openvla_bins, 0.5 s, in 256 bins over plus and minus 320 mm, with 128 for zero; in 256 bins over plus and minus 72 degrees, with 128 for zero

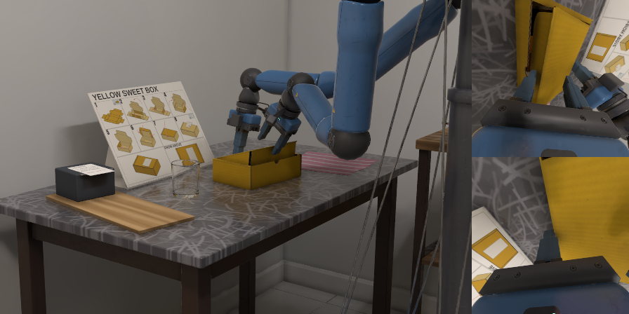R 7 -18 2211, -19 97 15, 72 24 -65, 0. L 100 -42 2110, -36 69 62, -62 -68 40, 54. Base. Camera 1271, 1 -98 -21

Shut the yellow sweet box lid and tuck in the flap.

128 128 128 128 128 128 0 135 139 124 112 133 111 145 128 128 128
